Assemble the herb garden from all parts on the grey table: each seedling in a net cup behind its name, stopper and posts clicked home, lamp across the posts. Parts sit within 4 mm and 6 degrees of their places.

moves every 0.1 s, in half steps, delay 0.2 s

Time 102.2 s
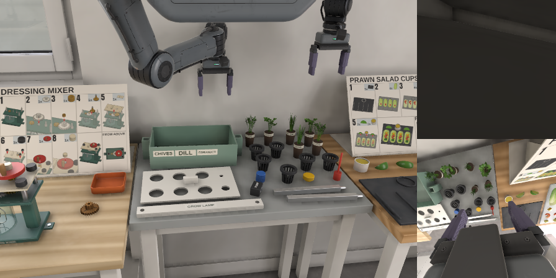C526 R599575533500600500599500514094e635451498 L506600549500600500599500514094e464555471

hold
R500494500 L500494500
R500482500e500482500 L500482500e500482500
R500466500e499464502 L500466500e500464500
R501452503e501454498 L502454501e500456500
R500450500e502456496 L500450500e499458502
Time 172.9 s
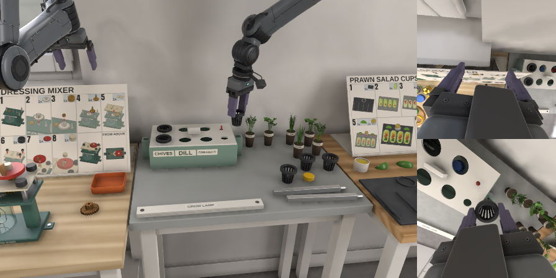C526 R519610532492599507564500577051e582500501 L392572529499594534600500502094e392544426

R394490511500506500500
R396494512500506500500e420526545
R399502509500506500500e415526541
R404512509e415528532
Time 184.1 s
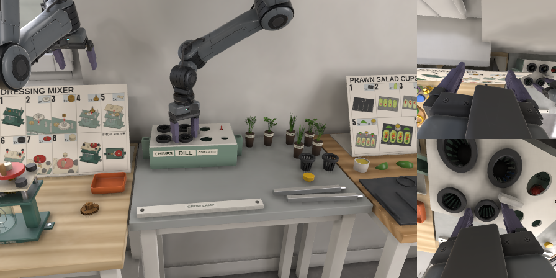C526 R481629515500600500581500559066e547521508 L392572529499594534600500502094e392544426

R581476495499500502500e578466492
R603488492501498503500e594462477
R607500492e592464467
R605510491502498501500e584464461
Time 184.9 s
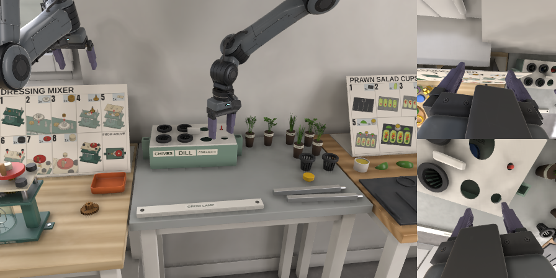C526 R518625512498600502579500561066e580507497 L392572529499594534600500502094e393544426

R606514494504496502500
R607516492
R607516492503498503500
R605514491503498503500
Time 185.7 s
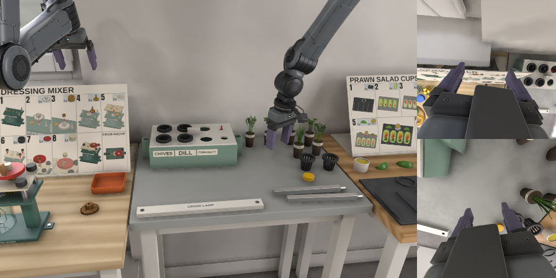C526 R565631508494600506577500564066e597494481 L392572529499594534600500502094e393544426

R571510495502498501500
R549508498
R532504497
R514502498
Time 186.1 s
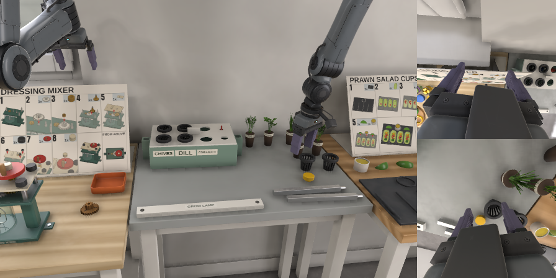C526 R583634507493599508576500565066e598493477 L392572529499594534600500502094e392544426

R504500500500500500500
hold
hold
R498518499
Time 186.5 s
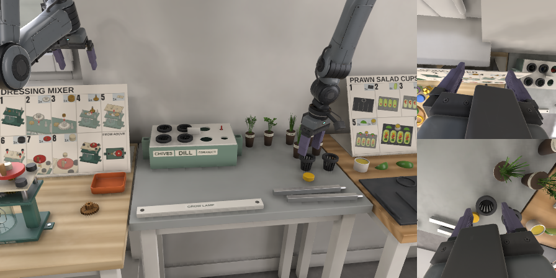C526 R586634506493599508576500565066e598493477 L392572529499594534600500502094e392544426

R496534498
R496536498500498500500
R500526500
R500514500
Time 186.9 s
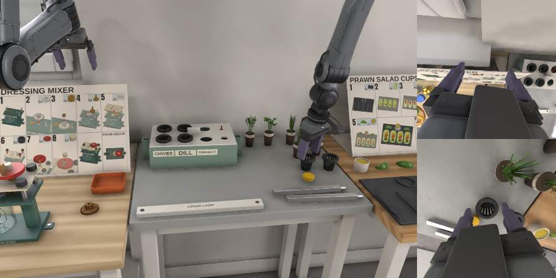C526 R585640506493599508575500566066e596498479 L392572529499594534600500502094e392544426

hold
hold
R502500501500500500483
hold
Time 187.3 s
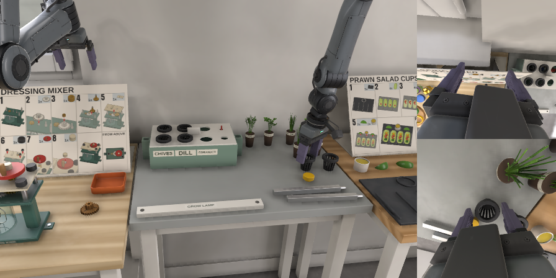C526 R585642506493599508575500566066e595500479 L392572529499594534600500502094e392544426

hold
hold
hold
hold
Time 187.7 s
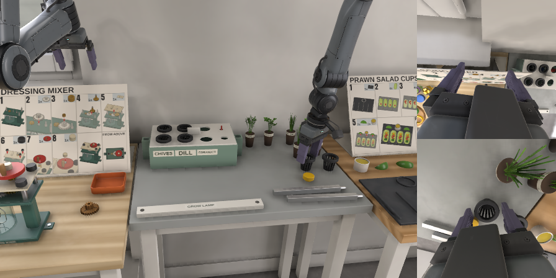C526 R586642506493599508575500566056e594500479 L392572529499594534600500502094e392544426

hold
hold
R495484502500500500496
R484466506
R463450514500502500500e517462501
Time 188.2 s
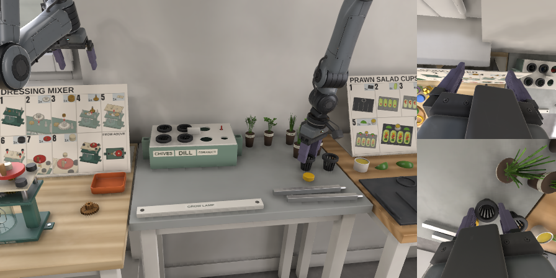C526 R585641506493599508575500566052e595499479 L392572529499594534600500502094e392544426

R440444521
R421450528500502500500
R411458532500502500500
R406464532500502500500
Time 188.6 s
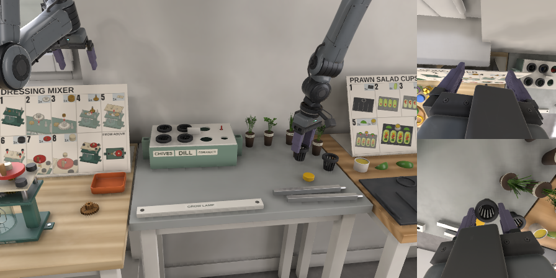C526 R575630510493599508576500565052e598492479 L392572529499594534600500502094e393543426

R405468534500504500500
R403470535e480510539
R401470534500504500500e475512546
R403470535
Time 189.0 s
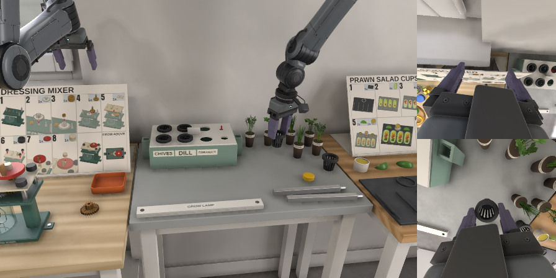C526 R555622517493599509577500563052e595493485 L392572529499594534600500502094e392544426

R404472533498504499500
R404472533
R403470535500504500500
R403474535e446518555
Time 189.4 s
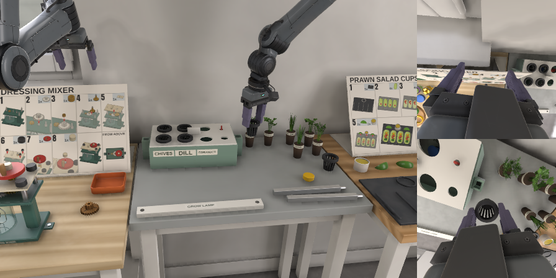C526 R533616525494599508579500561052e588497495 L392572529499594534600500502094e392544426

R403478535500502500500e438518558
R403486535500502500500e431522554
R407498530500502500500e428526546
R427516526500502500500e434528534
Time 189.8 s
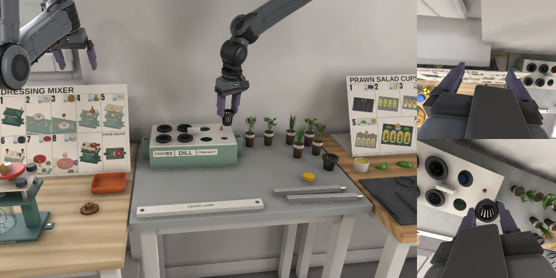C526 R512610533494599509580500559052e574502507 L392572529499594534600500502094e392544426

R448532518e446526522
R472532509
R489524504
R500514500
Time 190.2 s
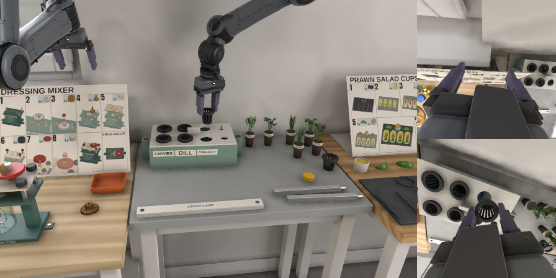C526 R497615538494599509581500559052e562507513 L392572529499594534600500502094e392544426

hold
hold
hold
R500512500
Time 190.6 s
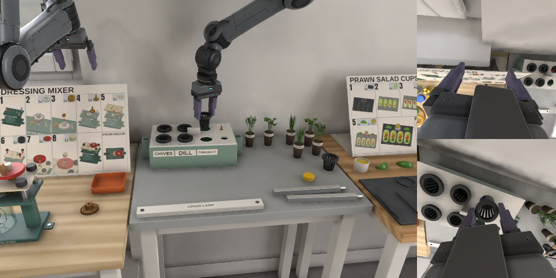C526 R497617538494599509581500559052e562508513 L392572529499594534600500502094e392544426

R500526500
R500534500
R500534500
R500530500
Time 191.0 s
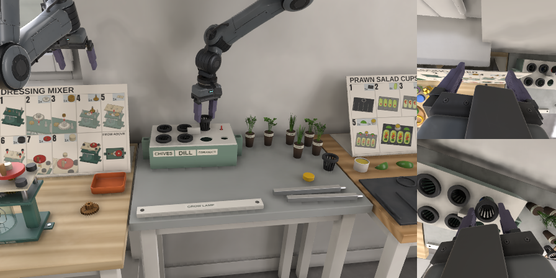C526 R497622538494599509581500559052e560510512 L392572529499594534600500502094e392544426

R500524500
R500520500
R500516500499500502514
R500508500
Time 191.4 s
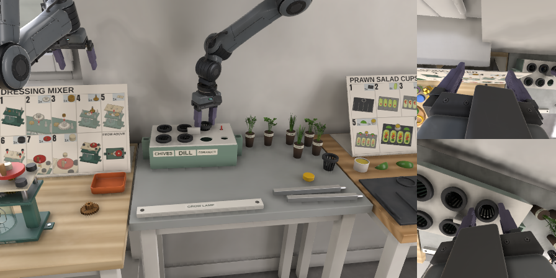C526 R497628538494599509581500559052e558513511 L392572529499594534600500502094e392544426

R500502500
hold
hold
hold
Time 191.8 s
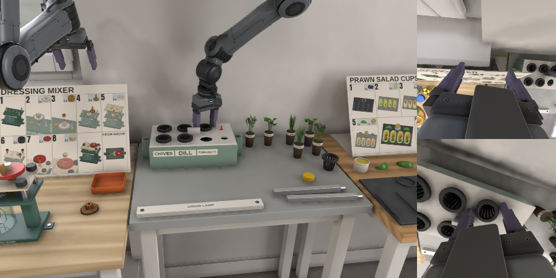C526 R497629538493599508581501559066e557513511 L392572529499594534600500502094e392544426

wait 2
R505484498
R517468497
R544458490e548468496
R570460481
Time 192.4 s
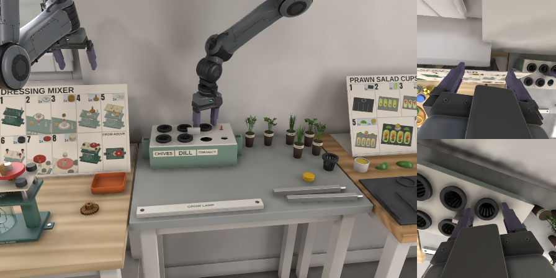C526 R498625537493599508581501559066e560512510 L392572529499594534600500502094e392544426

R589468475499498497500
R597478472
R601486471496500498500
R604492470e563460458
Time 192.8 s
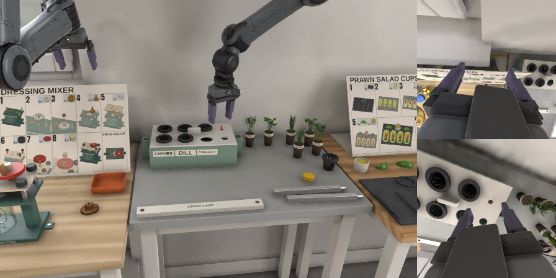C526 R516618532494599508581500559066e576503504 L392572529499594534600500502094e393544426

R601492471496500498500
R600492473
R600494473499500497500
R602494470497500497500
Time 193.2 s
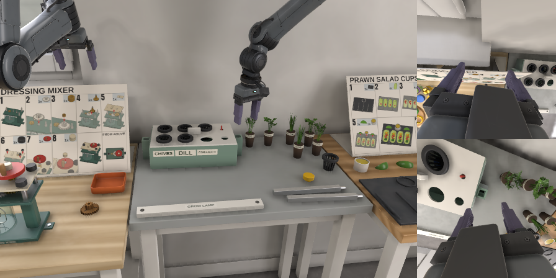C526 R539616526496600506581500559066e589495494 L392572529499594534600500502094e393544426

R601494471496500498500
R603494472496500498500
R603494472
R603494472499500497500e525468461
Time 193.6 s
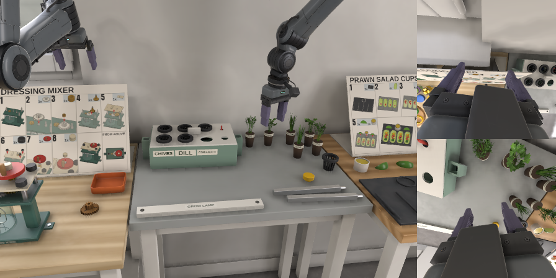C526 R561615520497600504581500559066e598488483 L392572529499594534600500502094e393544426

R601496471497500497500e519470469
R600500473
R600512473498502499500
R597526472496502498500
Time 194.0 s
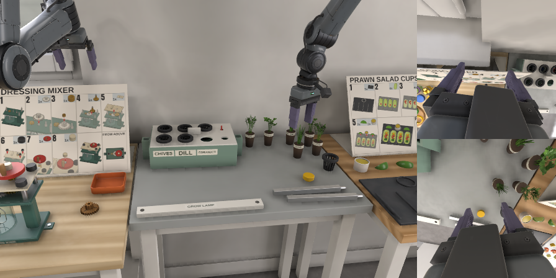C526 R584614513499600502581500559066e603481475 L392572529499594534600500502094e393543426

R583544477
R566562482
R541566488
R523562493501500498500
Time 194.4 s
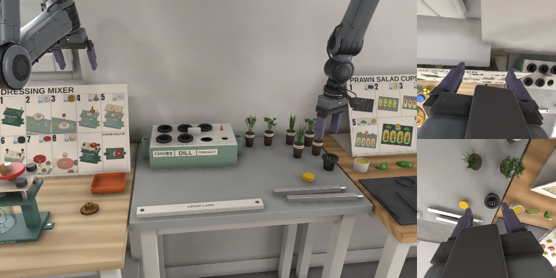C526 R603623508499600500581500559066e601486475 L392572529499594534600500502094e393543426

R510546498
R503528499
R500512500
R500504500
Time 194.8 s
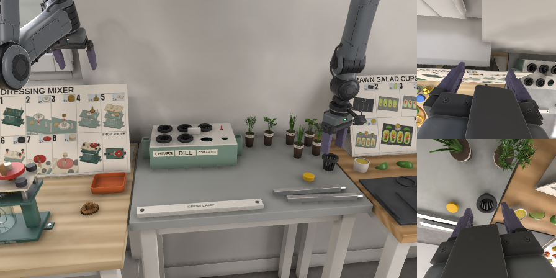C526 R606634507500600501581500559066e597494478 L392572529499594534600500502094e392543426

hold
hold
R500518500e489514515
R500534500498500499500e479528517
R497534501e479532512
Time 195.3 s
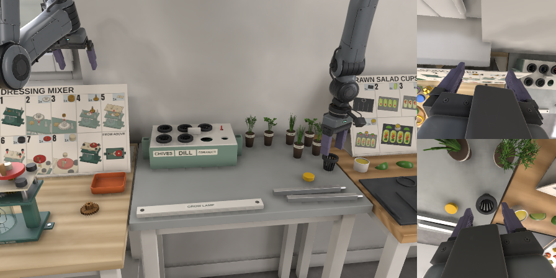C526 R606635507500600501581500558066e596496480 L392572529499594534600500502094e393543426

R499526497e485524509
hold
R500504500
hold
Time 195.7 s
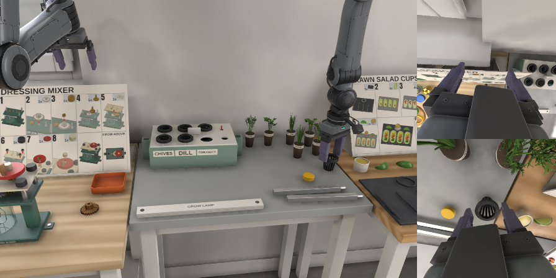C526 R605642507500600500581500559066e593501482 L392572529499594534600500502094e392544426

R500500500500500500483
R500500500
hold
hold
hold
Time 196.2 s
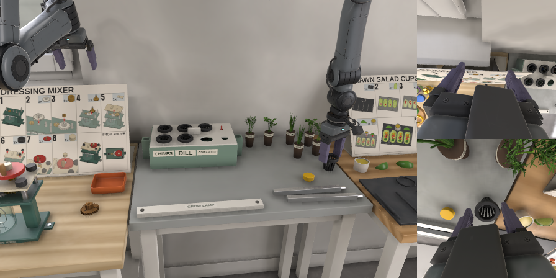C526 R605642507500600500581500559066e593501482 L392572529499594534600500502094e392544426

hold
hold
hold
R496484500500500500496
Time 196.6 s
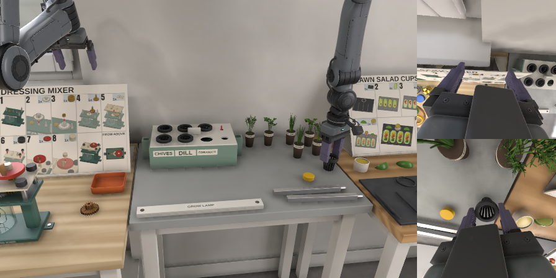C526 R605642507500600500581500559052e593501482 L392572529499594534600500502094e392544426

R486468502
R463454505
R435450508
R415456507
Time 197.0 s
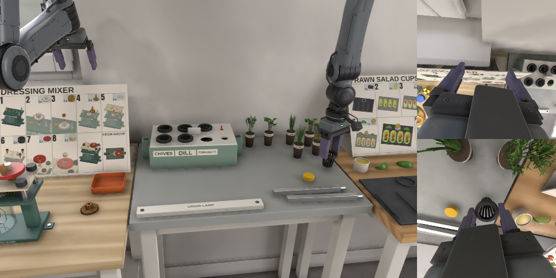C526 R601635507501600500581500559052e596495480 L392572529499594534600500502094e392544426

R404464507
R400472507
R398476511e494496519
R398478511
